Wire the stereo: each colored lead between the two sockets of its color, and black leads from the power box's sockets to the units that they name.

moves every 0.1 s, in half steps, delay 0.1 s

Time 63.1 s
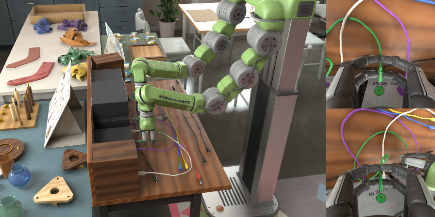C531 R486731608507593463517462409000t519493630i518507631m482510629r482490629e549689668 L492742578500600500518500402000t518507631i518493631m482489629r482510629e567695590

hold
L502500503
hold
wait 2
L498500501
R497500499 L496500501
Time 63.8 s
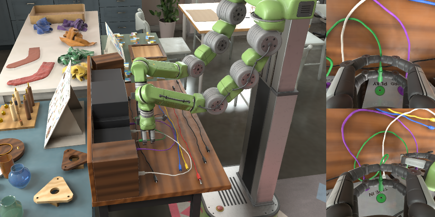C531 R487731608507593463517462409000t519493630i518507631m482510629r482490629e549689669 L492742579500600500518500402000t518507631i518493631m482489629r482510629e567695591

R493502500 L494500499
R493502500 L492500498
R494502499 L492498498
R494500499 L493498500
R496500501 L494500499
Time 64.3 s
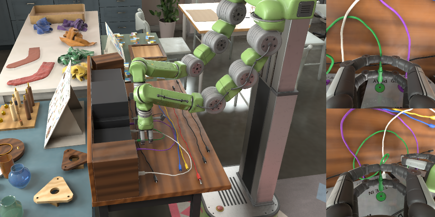C531 R485731608507593463517462409000t519493630i518507631m482510629r482490629e547688668 L490742578500600500518500402000t518507631i518493631m482489629r482510629e565694590

R494500502 L493500500
R493502500 L493500500
R492502498 L493500500
R492502498 L492500498
R490500500 L490500500
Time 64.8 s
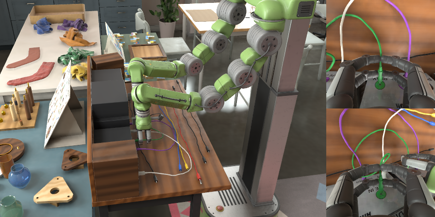C531 R483731607507593463517462409000t519493630i518507631m482510629r482490629e546686667 L488741578500600500518500402000t518507631i518493631m482489629r482510629e563692590

R490500500 L491502501
R493502500 L491502501
R490500500 L489498498
R487498499 L487498499
R486498497 L487496499
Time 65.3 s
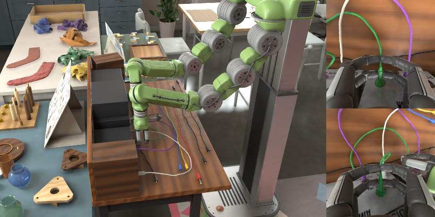C531 R480731607507593463517462409000t519493630i518507631m482510629r482490629e544685667 L486742578501600500518500402000t518507631i518493631m482489629r482510629e561691590

R486498497 L486496500
R484496498 L484496498
R480496499 L483494497
R482496498 L483494497
hold
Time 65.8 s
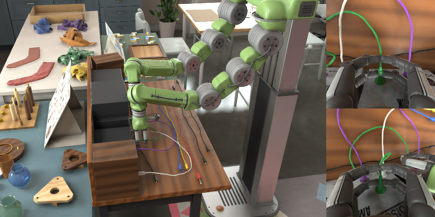C531 R479731607507593463516462409000t519493630i518507631m482510629r482489629e541683666 L484741578501600500518500402000t518507631i518493631m482489629r482511630e559689589

hold
L484494498
hold
hold
hold
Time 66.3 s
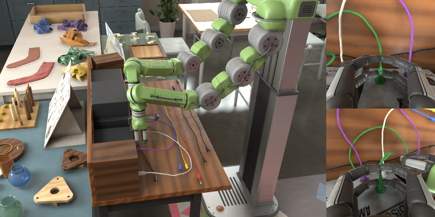C531 R479731606507593463516462409000t519493630i518507631m482510629r482489629e541682666 L484741578501600500518500402000t518507631i518493631m482490629r482511630e558689589

hold
R486496500
R483496500
hold
hold
R483496500 Lm500521485
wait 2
L486494497
R481494501 L483494497
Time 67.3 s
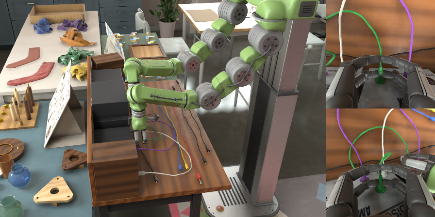C531 R478731607507593463516462409000t519493630i518507631m482510629r482489629e541682666 L484741577501600500518500402000t518507631i518493631m482490629r482511630e558689589

L481494496
R480494499 L481494496
L481492496
hold
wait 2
R488500501t500513490i500479484m500481487r500520487 L492498498t500486490i500522484m500519487r500480487
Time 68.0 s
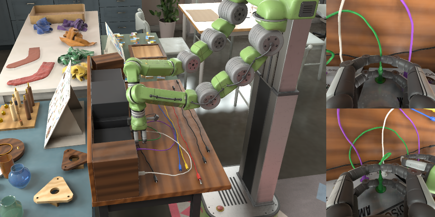C531 R478731607507593463516462409000t519493630i518507631m482510629r482489629e541682666 L483741577501600500518500402000t518507631i518493631m482490630r482511630e557688589

R497504502t500504495i500491492m500491494r500510494 L500502500t500496495i500510492m500509494r500490494
R499504503t500493500i500506499m500503500r500497500 L501502502t500507499i500495498m500497499r500503499
Rt500489500i500512500m500508501r500492501 Lt500511500i500489500m500492501r500508501
Rt500489501i500514501m500508501r500491501 Lt500511501i500487501m500492501r500508501
R504500502t500494501i500508501m500507501 L504500502i500491501r500506501
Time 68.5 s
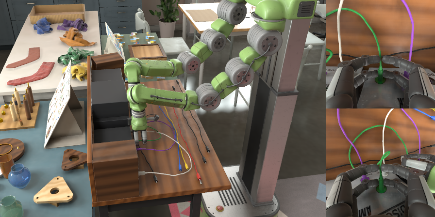C531 R478731607506593463517462409013t519484630i518514630m482515630r482485630e542683666 L483742577500600500518500402012t518515630i518487630m482485630r482515630e559689589

R518492505t500499500m500502500r500498500 L517494503t500502500i500497500r500502500
R533484509t500501500 L531484506m500500501
R547468516503500501500m500499500r500501500 L543472507t500499500m500501500
R556458530m500499500 L549466505
R550468556507498500500 L553470493500502500500
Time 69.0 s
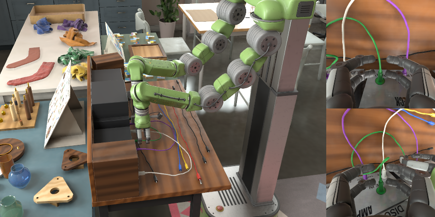C531 R485726609506593464517464408021t519482630i518519630m482519630r482481630e549688669 L489737578500600500518500402021t518519631i518481630m482482631r482519630e566693590

R533488581513498501500 L554480480
R522504594513500501500 L554492469501504497500
R516514595513500501500 L551502461501504497500
R514520596516500502500 L550506456499504498500
R514520596516500502500 L550506456500504500500
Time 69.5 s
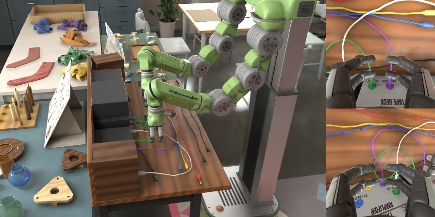C531 R493724629505596472518472406021t519482630i518519630m482519630r482482630e556693677 L502733572500600500515500401021t518518631i518482630m482482630r482519630e574696588

R514522596516500502500 L550504456500504500500
R514522596516500502500 L550504456499504498500
R514522596516500502500 L549506458
R514522596514498503500 L549506458499502498500
R514524596514498503500 L549508458500504500500
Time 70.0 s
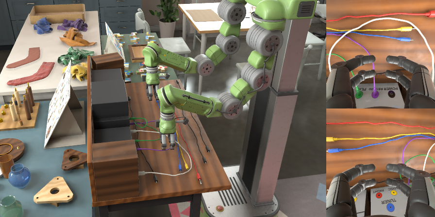C531 R497729655502599484518484403021t519482630i518519630m482519630r482482630e565695685 L515734560500600500512500401021t518518631i518482630m482482630r482519630e583698586

R514526596516500502500 L549514458500504500500
R513534590516500502500 L540528463499504498500
R512546581514500503500e531490518 L531546472499504498500
R509568557511500502500 L519558482
R506580530508500502500 L510562493
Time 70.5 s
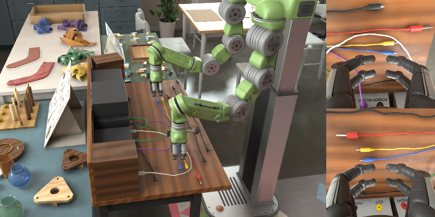C531 R501737679501600496518496402021t519482630i518519630m482519630r482482630e574697692 L526739549500600500508500400021t518518631i518482630m482482630r482519630e591701585

R502572513 L504558499
R501550504 L503546501
R503530501 L501528502
R502516499 L500514500
R497506499 L497506499
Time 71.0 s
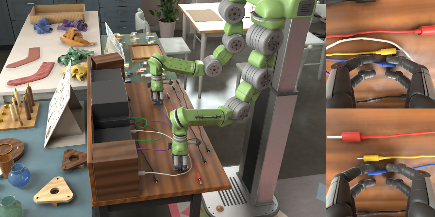C531 R501752683501600500518500402021t519482630i518519630m482519630r482482630e577700693 L527752548500600500508500400021t518518631i518482630m482482630r482519630e593704586

R494502499 L494504502
R492502498 L488502501
R490502500 L483502497
R490502500 L479502497
R489502498 L479500497
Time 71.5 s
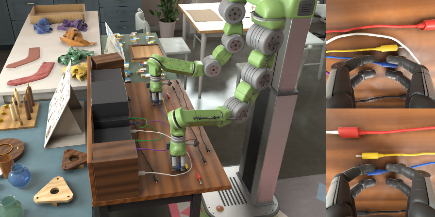C531 R499753683500600500518500402021t519482630i518519630m482519630r482482630e575700692 L525753548500600500508500400021t518518631i518482630m482482630r482519630e591703585

R489502498 L479500497
R489502498 L479502497
R489500498 L480502499
R489500498 L480502499
R492502498 L482502498
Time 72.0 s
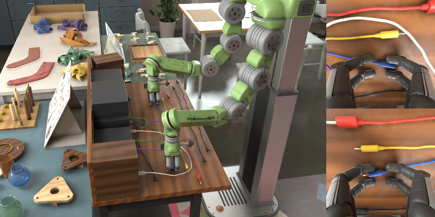C531 R496752682500600500518500402021t519482630i518519630m482519630r482482630e572699692 L519753547500600500508500400021t518518631i518482630m482482630r482519630e586702583

R492500498 L486498497
R494490499 L492486498
R500480500 L497474499
R503472501 L503466501
R501468502 L506462501
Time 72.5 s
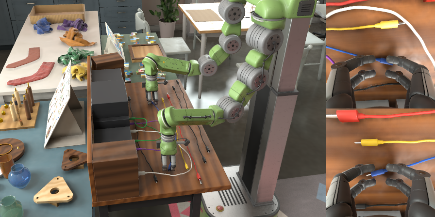C531 R494750682500600500519500402021t519482630i518519630m482519630r482482630e570699692 L515750547500600500508500400021t518518631i518482630m482482630r482519630e583700582

R501468502500502500500 L503464501500492500500
R501472502500504500500 L503470501500482500500
R501476502500518500500 L503476501500472500500
R503478501500530500500 L503478501500464500500
R503480501500538500500 L503478501500462500500
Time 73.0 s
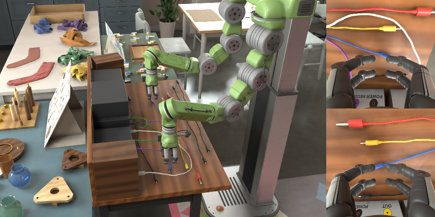C531 R494742682500600500513500401021t519482630i518519630m482519630r482482630e569696692 L516740547500600500520500402021t518518631i518482630m482482630r482519630e583699582

R503482501500538500500 L503478501500462500500
R502480503500538500500 L504480499500462500500
R504480502500538500500 L507482500502462499500
R505482504500538500500 L512482499502462499500
R507484503499538498500 L514484500500462500500
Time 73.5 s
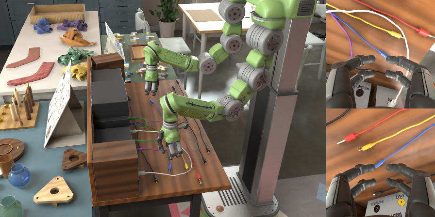C531 R494736682500600500477500403021t519482630i518519630m482519630r482482630e569696691 L517734547500600500553500415021t518518631i518482630m482482630r482519630e582697581

R511484505499538498500 L519490499500462500500
R513486508500538500500 L521494498500462500500
R516492509500538500500 L523496499500462500500
R518496509500536500500 L523498499500462500500
R519496511500536500500 L523502499500462500500
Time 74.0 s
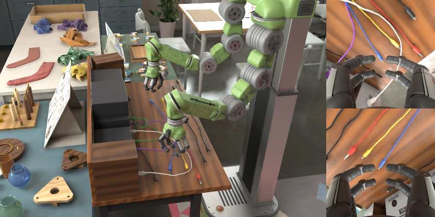C531 R497731684500600500445500417021t519482630i518519630m482519630r482482630e570695692 L522731546499600500580501440021t518518631i518482630m482482630r482519630e585697582

R519498511500538500500 L525504498499462498500
R519500511500538500500 L525502498499462498500
R519502511500538500500 L523502499500462500500
R519504511500538500500 L523504499500462500500
R519504511502538499500 L525504498502462499500
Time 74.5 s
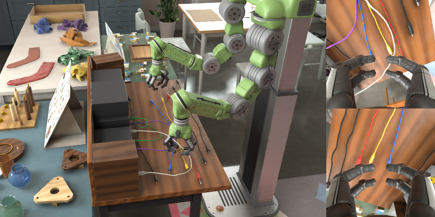C531 R502730686500600500419499441021t519482630i518519630m482519630r482482630e574697693 L528730546500600500596500472021t518518631i518482630m482482630r482519630e590697583

R519504511501538497500 L525502498500462500500
R519502511500538500500 L524504500500462500500
R519504511500536500500 L523504499500462500500
R519504511500532500500 L521502498500466500500
R512504507500522500500 L514502500500478500500
